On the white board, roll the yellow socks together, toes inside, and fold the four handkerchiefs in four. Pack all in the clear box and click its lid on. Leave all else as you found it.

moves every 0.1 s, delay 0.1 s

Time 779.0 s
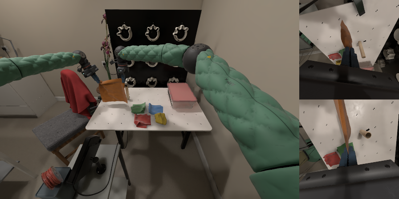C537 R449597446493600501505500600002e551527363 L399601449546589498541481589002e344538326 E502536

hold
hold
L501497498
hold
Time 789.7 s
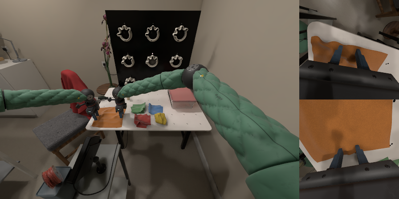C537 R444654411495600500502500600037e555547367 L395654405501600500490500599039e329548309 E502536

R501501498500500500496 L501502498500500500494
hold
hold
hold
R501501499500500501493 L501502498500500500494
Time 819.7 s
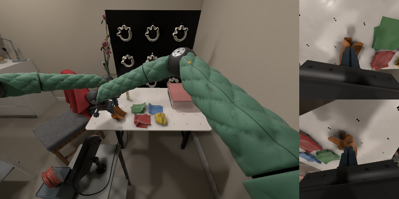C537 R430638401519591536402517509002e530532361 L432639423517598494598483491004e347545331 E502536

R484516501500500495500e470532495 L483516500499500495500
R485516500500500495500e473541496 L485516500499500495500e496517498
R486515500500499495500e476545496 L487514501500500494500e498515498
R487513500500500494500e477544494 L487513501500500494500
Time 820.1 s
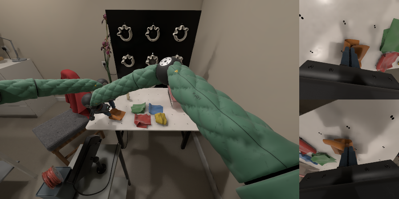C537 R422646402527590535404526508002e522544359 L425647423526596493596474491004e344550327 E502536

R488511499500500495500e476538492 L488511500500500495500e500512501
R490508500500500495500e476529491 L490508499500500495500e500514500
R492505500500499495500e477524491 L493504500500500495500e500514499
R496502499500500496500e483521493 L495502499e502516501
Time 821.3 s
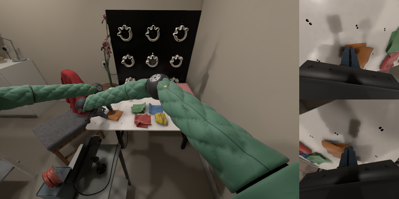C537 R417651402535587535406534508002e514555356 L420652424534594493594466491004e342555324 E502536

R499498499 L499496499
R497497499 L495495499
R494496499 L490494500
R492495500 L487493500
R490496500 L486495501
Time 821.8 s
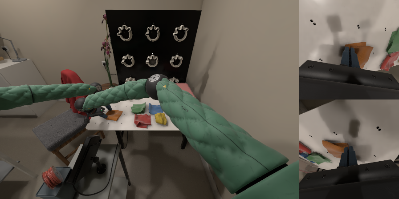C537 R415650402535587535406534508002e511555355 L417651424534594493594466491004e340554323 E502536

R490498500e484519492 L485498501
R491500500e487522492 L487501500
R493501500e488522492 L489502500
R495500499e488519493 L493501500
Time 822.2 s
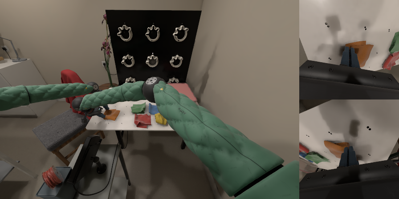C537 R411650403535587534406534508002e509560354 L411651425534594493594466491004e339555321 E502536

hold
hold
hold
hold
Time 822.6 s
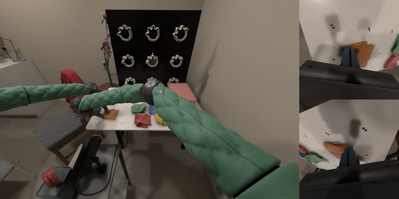C537 R410650403535587535406534508002e508561354 L409651425534594493594466491004e339555321 E502536

R501499499
R501498499 L500496498500499500500
R501495499500498500500 L499489498500496500500
R501492499500496500500 L498480497500494500500
R501491499500495500500 L496475496500493500500
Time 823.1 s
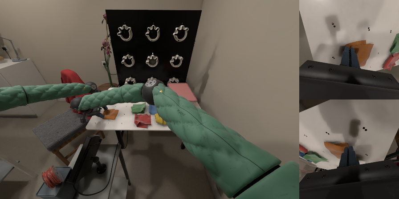C537 R410649403534587535406534505002e509560354 L409648424534594494594466496004e338554319 E502536

R501491499500494500500 L495477495500493500500
R501494499500493500500 L493487496500491500500
R501497499500493500500 L493495497500490500500e498499498
R501500499500493500500 L492501497500489500500
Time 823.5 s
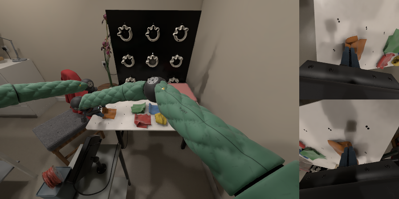C537 R410647403530587539406534496002e511557355 L406642423535594499593466509004e334551315 E502536

R501500499500493500500 L493501498500490500500
L495501499500494500500
L499499499
hold
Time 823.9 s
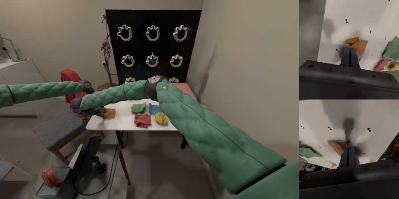C537 R410647403528587540407534491002e513557356 L404643423535594502593466516004e333550313 E502536

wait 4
R502498499
hold
L501498499500499500500
hold
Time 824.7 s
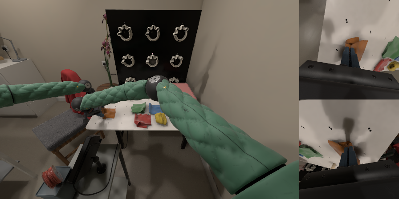C537 R410647403528587540407534491002e513557356 L404643423535594502592466516004e333550313 E502536

hold
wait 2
R501501499500497500500 L497505498500497500500
R501503499500495500500 L493512497500493500500
R501503499500494500500 L492516497500491500500
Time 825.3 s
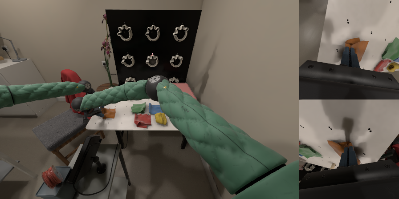C537 R410648403527587541407534488002e513557356 L402646423535594503592465520004e332551312 E502536

R501502498500494500500 L494515497500492500500
R501501498 L497509498500495500500
hold
hold
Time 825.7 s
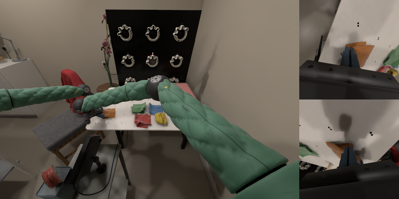C537 R410649403525587542408535483002e514557357 L400651422535594506590465527004e331553311 E502536

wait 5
R501498499500500500514 L501497499500500500514
R501497499500500500526 L501496499500500500524
R500496498 L501496499
R500493497500500501508 L500493499500500500507
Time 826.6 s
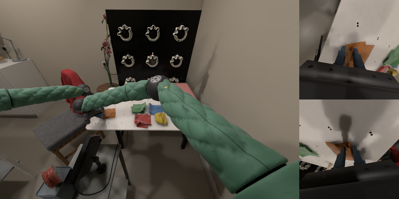C537 R410649403525587542408535483028e514557357 L400650422535594506590465527028e331553311 E502536

R499484495 L498483498
R499474495 L497473498
R498468493 L497467498
R498471494 L497470498e501492500
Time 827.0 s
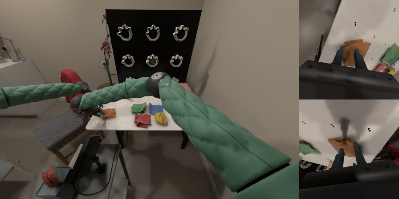C537 R409641401524587542407534483030e515551357 L399642422535594506590465527030e330550309 E502536

R499481496 L498480499
R500492498500500499503 L499492499500500501503
hold
L501498499500500500500
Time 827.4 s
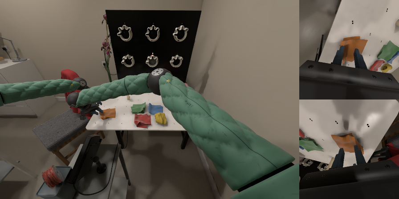C537 R409637400525587542408535483033e515549357 L398637422534594506590466527033e329548308 E502536

hold
hold
L501498499
hold
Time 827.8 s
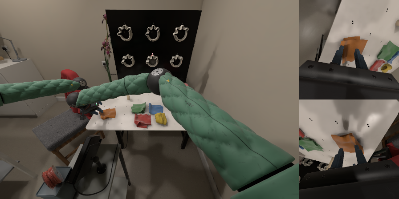C537 R409637400525587542408535483033e515549357 L398637422534594506590465527033e329548308 E502536

hold
R506497499498501502500 L503494499501500498500
R513494498496502503503 L506490499501501496503
R524490499495503503500 L511484499501501495500
R532487498495503503500 L515479500501501495500
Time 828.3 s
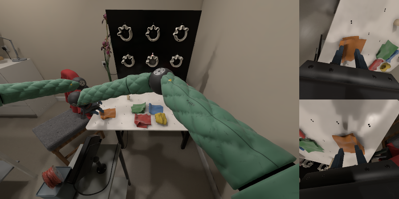C537 R412635400523589539407532483036e521548359 L400635422538592506589462526036e329548307 E502536

R540485499495504503500 L518475500501501495500
R544484499495504503500 L521473500501501495500
R547485499495504503500 L522473500501501495500
R549486499495503503504 L524473501501501495504
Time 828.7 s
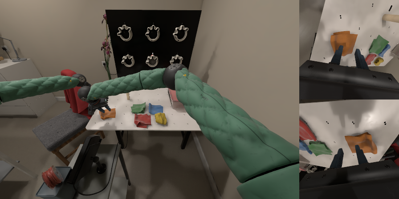C537 R428630400521592532405527486036e540544364 L407626423544589507586455525036e329547307 E502536

R548489498494503503500 L525476501500501495500
R546493499494503503500 L526480501500501495500e509498513
R543496499495503502500 L526484501501501495500
R542498499496503502500 L529486502501501495500
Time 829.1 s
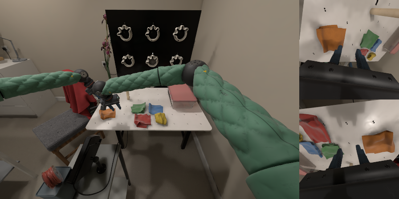C537 R449626400518596523403521489040e560543366 L418616424551586507583449523040e330545310 E502536

R541499499496503502500 L533488503501501495500
R543500500496503502500 L537488504501501495500
R545500500496502502500 L540489505501501495500
R546500500496502502500 L543489506501501495500
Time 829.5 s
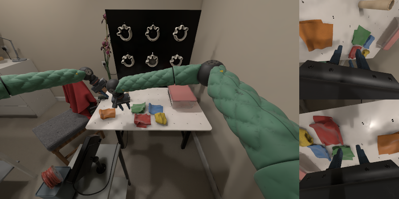C537 R466626400516597517402517491040e578543365 L432612426557582507579443521040e334545315 E502536

R544501499496502502500 L545490507501501495500e520503525
R543501500496503502500 L546490507501501495500e523504528
R543501500497503502500e537510493 L548491508501501495500e526504529
R541501499497502502500 L547492509501500495500e527507530
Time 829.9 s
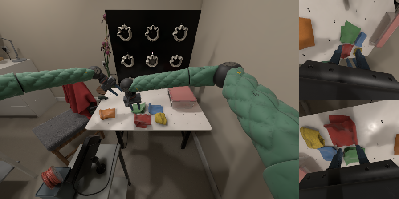C537 R481628400514598512401514493040e595545362 L448610429562578507576438520040e341546324 E502536

R538501499496502502500 L547493510501500495500e527507528
R535499500496503502500 L546492511501501495500
R532502499496503502500 L545496510501501495500
R529500499497502502500 L544495512501501494500
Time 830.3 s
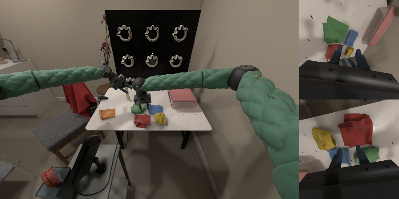C537 R495629401511599507401511496040e609547358 L466607434567574507572433518040e350547334 E502536

R525500498497501502500 L543497513501501495500
R525500499 L544497516502501495500
R524501499499501500500 L546498519501500495500
R523501499499501500500 L548499523501500495500
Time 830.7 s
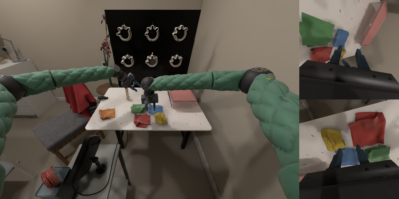C537 R506629401509600504400509497040e618548354 L484607440573568507567427516040e361551343 E502536

R522501499 L549500525501500495500
R521501499499501501500 L549500526502501495500e550518529
R520501499 L546499526501501495500
R518501499 L544500525501501495500
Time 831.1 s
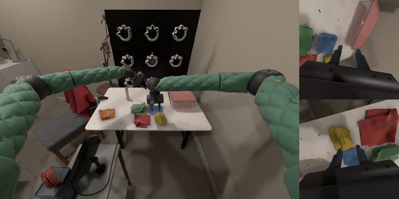C537 R515631401508600502400508499040e625549351 L506608452578562507561422514040e378557354 E502536

R515501498499500500500 L537500521501500496500
R512500498499501501500 L531499518502500496500
R508500499499501501500 L522498513502500495500
R505500499 L515498508501500495500
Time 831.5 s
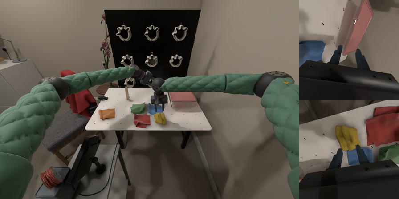C537 R520632400507600501400507499040e628549348 L517608460581558507557419513040e391562359 E502536

R502499499 L507499503
hold
hold
hold
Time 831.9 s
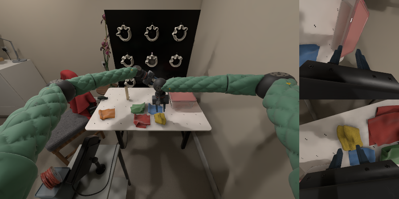C537 R521632400507600500400507500040e629550348 L520608461583555507554417513040e393564360 E502536

R500498499
hold
R499498499 L499498499
L499498499
L499498499
hold
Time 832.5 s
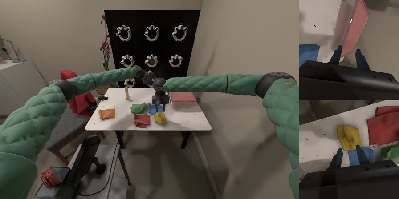C537 R520632400507600500400507500040e629549348 L520608462583555507554417513040e393564360 E502536

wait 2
L501501498500501499500
L503505497499502498500e514508504
L505510496498503497500e517509505
L507512495498504496500e520511506
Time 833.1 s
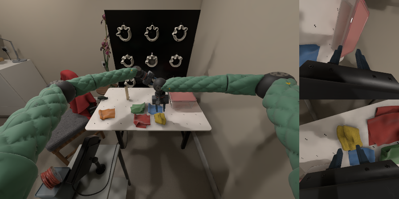C537 R520631400507600500400507500040e629549348 L521610461584554505553416512040e394564360 E502536

L509516494497505495500e523513506
L511518493497505494500e525512507
L512519493497505492500e527515507
L511519495498505490500e529518507
